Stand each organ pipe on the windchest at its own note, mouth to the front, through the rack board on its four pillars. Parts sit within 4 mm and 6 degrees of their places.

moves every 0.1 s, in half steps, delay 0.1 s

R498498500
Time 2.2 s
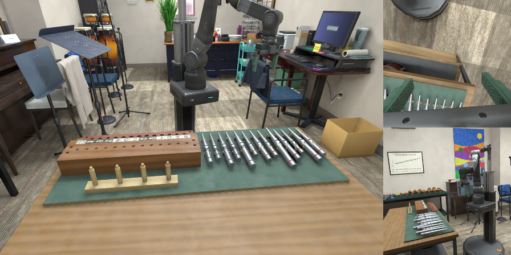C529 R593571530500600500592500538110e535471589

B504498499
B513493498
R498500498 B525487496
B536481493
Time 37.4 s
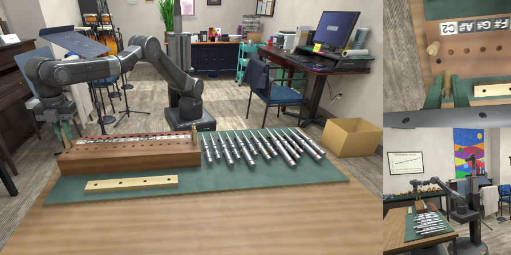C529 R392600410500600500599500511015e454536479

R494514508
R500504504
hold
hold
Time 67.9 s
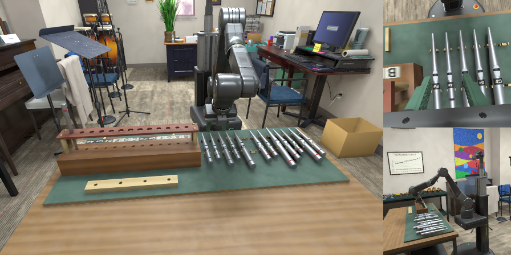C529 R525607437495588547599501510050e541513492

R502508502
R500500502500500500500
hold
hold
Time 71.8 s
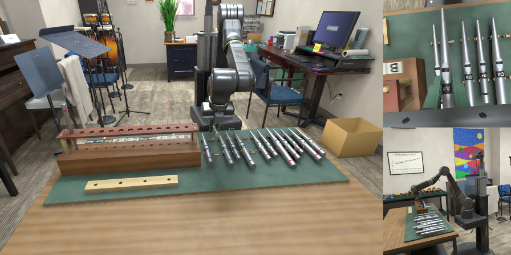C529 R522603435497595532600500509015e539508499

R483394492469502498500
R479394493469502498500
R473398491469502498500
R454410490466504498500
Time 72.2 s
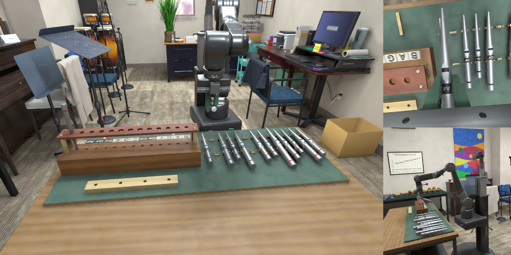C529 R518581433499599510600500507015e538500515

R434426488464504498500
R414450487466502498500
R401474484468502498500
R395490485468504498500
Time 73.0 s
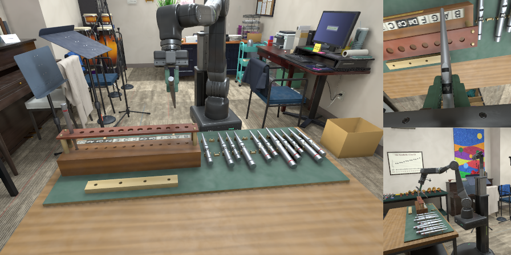C529 R482563427502593463600500503015e528497528

R394496487470502500500
R394494487470504500500
R394494487470504500500
R394494489470502502500
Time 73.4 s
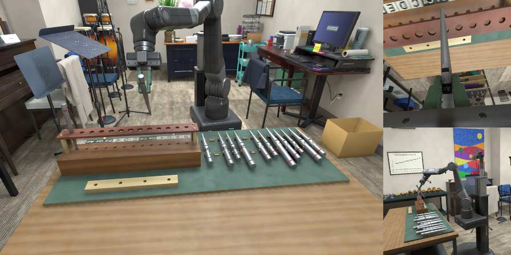C529 R459563423501582443600499502015e520499525

R394494489470502502500
R394494489470504500500
R396494489468504500500
R396494489470502502500
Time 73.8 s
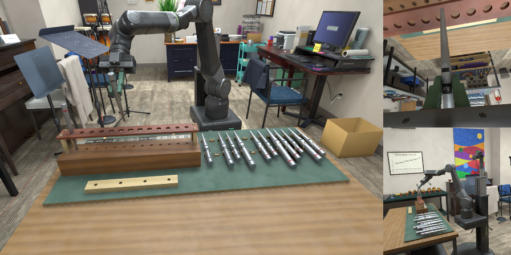C529 R436562420500568427600500500015e507503521

R400494490472502501500
R410498491478502501500
R425504493486502500500
R443506495
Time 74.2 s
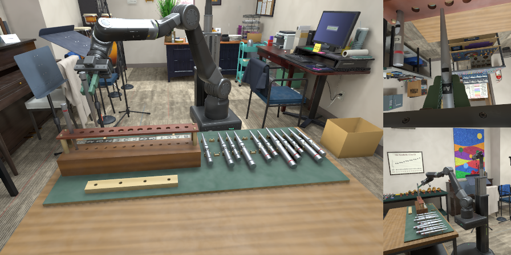C529 R414562418499552415600500499015e493510518

R459506497
R480502498
hold
hold
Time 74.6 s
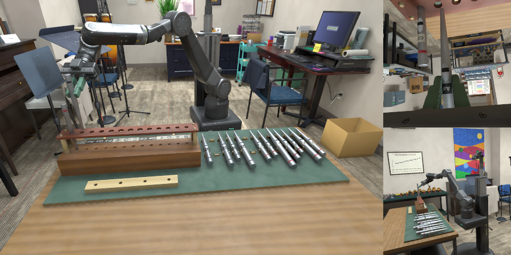C529 R404563417499550414600499498015e485516515

hold
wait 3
R504498501
hold
hold
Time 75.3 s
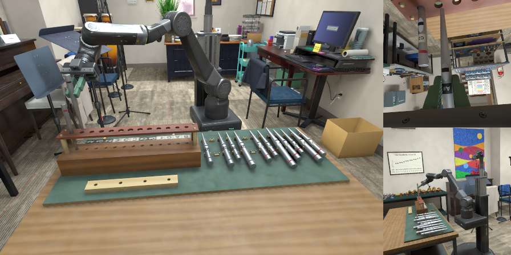C529 R404563417499550414600500498015e485516515

hold
R496508502498504502500
R494518501498508502500
R494532501498508502500
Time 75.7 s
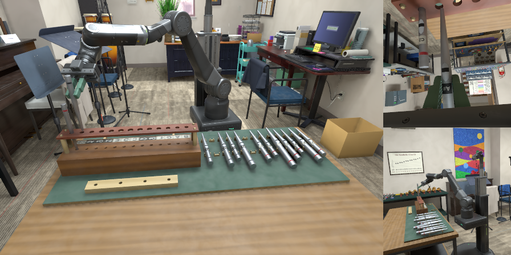C529 R404565417496550413600500496015e486516515

R498544500
R500550502
R502550502
R502544502
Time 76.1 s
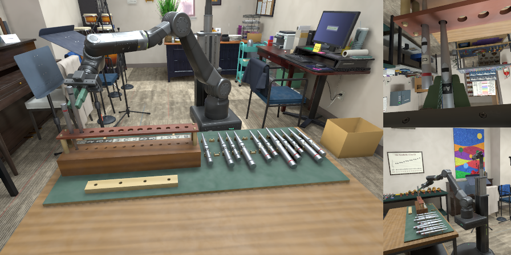C529 R403574417494549413600501494015e485517514

R502540502
R502530502
R502522502
R502516502
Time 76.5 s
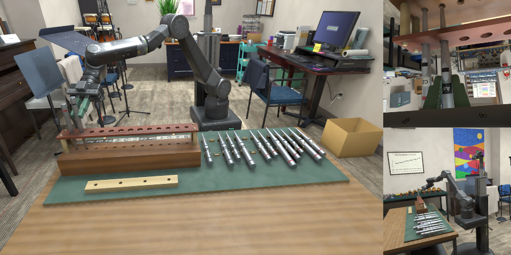C529 R403582417494549413600501494015e483518513

R500516502
R500510502
hold
hold
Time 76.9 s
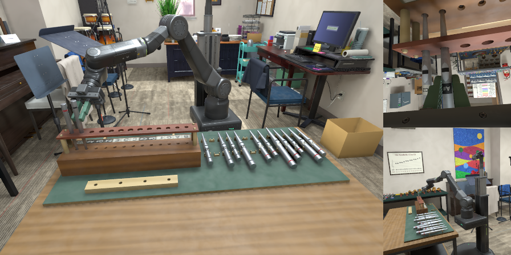C529 R403585417494549413600501494015e482519513

R502500502500500500510
R502500502500500500507
hold
hold
hold
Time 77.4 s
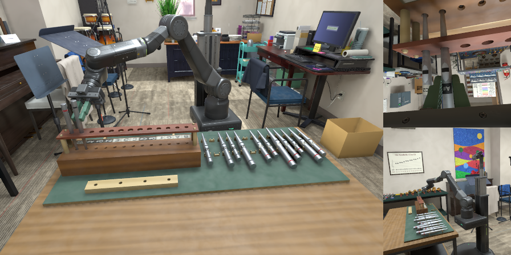C529 R403585417494549413600501494016e482519513

R502498500
R502498504
R504496518
R504492534
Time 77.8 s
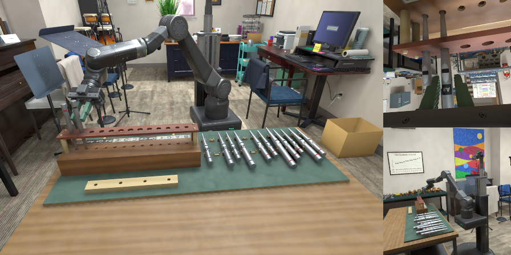C529 R403585417494549413600501494022e482519513

R508488549502500502500
R517488556504500501500
R534492544508498499500
R554500526516498498528
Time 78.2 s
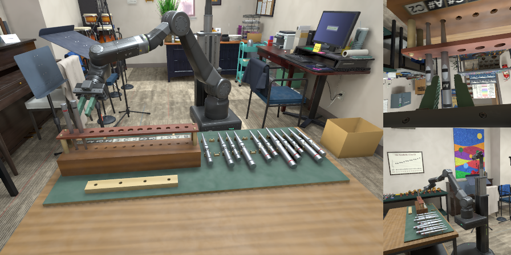C529 R405584426494550414600501493022e485515518

R578506510524498499500
R598508508530496500500
R608508509532496500500
R610510509534496498500
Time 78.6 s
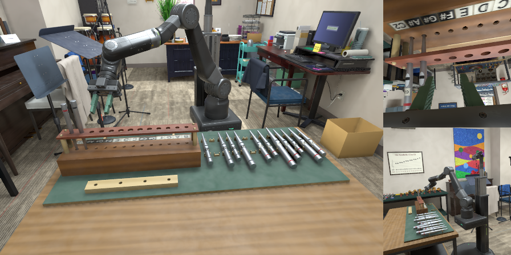C529 R420585430496563423600501496050e496508520

R610510509534496498500
R610510510534496500500
R612508510534496500500
R612508510534496500500
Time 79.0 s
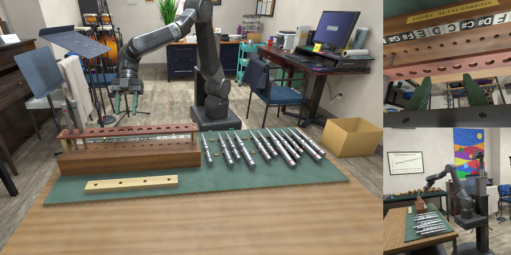C529 R443587432498580440600501499050e510502522

R610508510534496500500
R610506512534496500500
R610506512534498500500
R610506512534498500500
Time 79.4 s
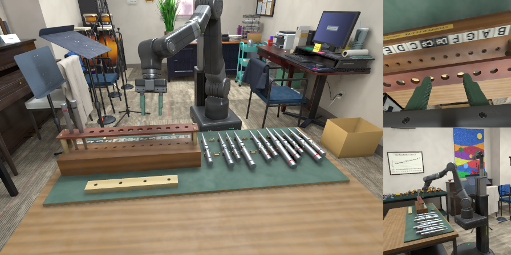C529 R467589434499593462600501502050e522499523

R610506512534496500500
R610506512534496500500
R610506512534496500500
R610506512534496500500
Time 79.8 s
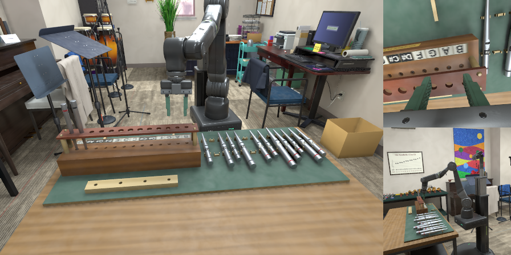C529 R490590436499599487600502504050e529498522

R608510513534496500500
R608516511534496500500
R604526507534496500500
R601536506534496500500
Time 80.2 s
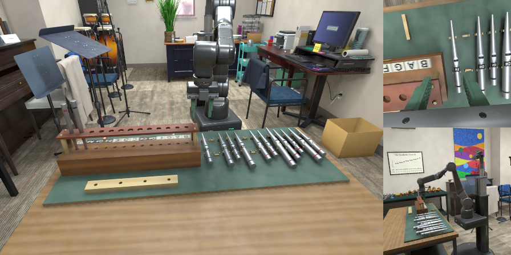C529 R513592439498599512600501507050e536500515

R595548502534496500500
R589556501532498500475
R576554499528498501500
R564544500524498501500
